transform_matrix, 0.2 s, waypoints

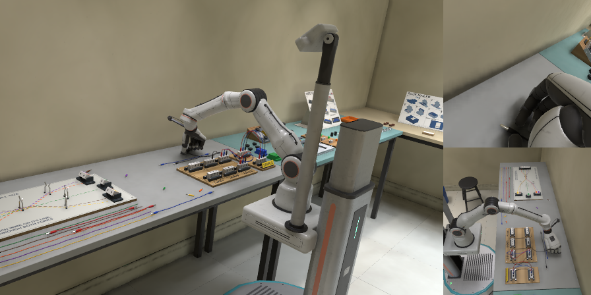R 822 -108 -3, 16 5 -99, 32 -95 0, 5, tips 24 47 154, 25 86 156, 9 61 105, -14 57 94, -30 55 84. Base. Camera -763 1511 785, 61 -73 -31, -74 -66 12
matrix: 0.933 0.319 0.164 0.822 0.315 -0.948 0.052 -0.108 0.172 0.003 -0.985 -0.003; gripper: 0.005; thumb: 0.024 0.047 0.154; index: 0.025 0.086 0.156; middle: 0.009 0.061 0.105; ring: -0.014 0.057 0.094; little: -0.030 0.055 0.084
base: 0.000 0.000 0.000

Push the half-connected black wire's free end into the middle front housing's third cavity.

matrix: 0.934 0.319 0.161 0.821 0.314 -0.948 0.052 -0.108 0.169 0.002 -0.986 -0.005; gripper: 0.000; thumb: 0.024 0.051 0.154; index: 0.025 0.081 0.156; middle: 0.009 0.062 0.105; little: -0.030 0.055 0.085
